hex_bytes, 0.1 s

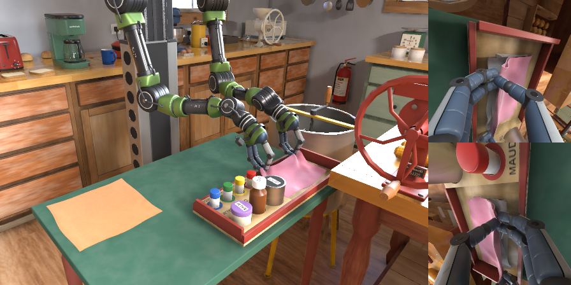R 180 524 962, 29 91 -30, -63 42 65, 0, tips 0 -8 142, 12 4 143, -12 1 145. L 314 521 1082, 31 91 -29, 65 -42 -63, 0, tips 0 -1 140, 12 -10 145, -12 -9 145. Base. Camera 582, 1 41 91, 100 -2 0

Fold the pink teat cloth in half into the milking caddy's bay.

80280D7FD800800800FFF8008008008008008008008008008027F17FF800800800FFF800800800800800800800800800800800800
